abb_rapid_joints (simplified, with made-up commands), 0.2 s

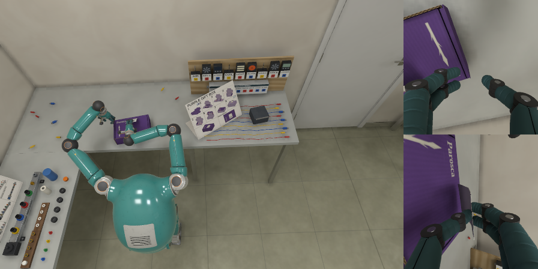R joints 145 33 -83 106 46 -89 99, 571 120 164, 91 16 -39, 38 6 92, 0, tips 0 -5 145, 12 6 147, -12 7 146. L joints 154 75 -96 84 -76 98 118, 589 284 176, 22 10 -97, 16 98 14, 32, tips 0 26 146, 12 -24 147, -12 -23 147. Torso joints 305. Base. Camera -541 -407 1646, 55 1 -83, -4 -100 -4
T_ROB_R: MoveAbsJ [145.1,33.0,-82.8,106.4,45.7,-89.5,98.9], v10, fine, tool0;
T_ROB_R: g_MoveTo 0.0;
T_ROB_R: Set_thumb [0.0,-4.6,144.6];
T_ROB_R: Set_index [11.5,6.1,146.9];
T_ROB_R: Set_middle [-11.5,7.1,145.8];
T_ROB_L: MoveAbsJ [154.0,75.4,-95.7,83.6,-75.7,98.3,118.1], v10, fine, tool0;
T_ROB_L: g_MoveTo 32.1;
T_ROB_L: Set_thumb [0.0,25.7,145.8];
T_ROB_L: Set_index [11.5,-23.5,146.5];
T_ROB_L: Set_middle [-11.5,-23.5,146.8];
Set_torso [305.3];
Set_base [0.0,0.0,0.0];

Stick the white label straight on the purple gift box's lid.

T_ROB_R: MoveAbsJ [144.4,32.8,-83.0,106.6,47.7,-89.2,99.3], v100, fine, tool0;
T_ROB_R: Set_thumb [0.0,15.7,133.4];
T_ROB_R: Set_index [11.5,-18.5,132.9];
T_ROB_R: Set_middle [-11.5,-13.8,133.9];
T_ROB_L: MoveAbsJ [154.0,75.4,-95.7,83.6,-75.7,98.2,118.1], v10, fine, tool0;
T_ROB_L: Set_thumb [0.0,25.4,145.7];
T_ROB_L: Set_middle [-11.5,-23.4,146.7];
Set_base [0.1,-0.3,0.0];
